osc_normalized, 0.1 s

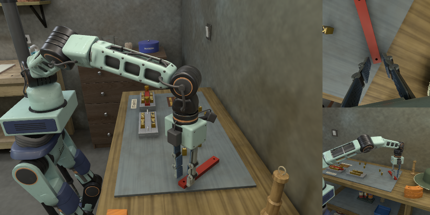R 547 -413 47, 0 0 -100, 63 -77 0, 34. Base. Camera 460 -929 517, 5 90 -44, 100 -7 -3

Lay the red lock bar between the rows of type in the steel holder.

[0.002, 0.001, -0.010, 0.000, 0.000, 0.000, 0.51, 0.000, 0.000, 0.000]
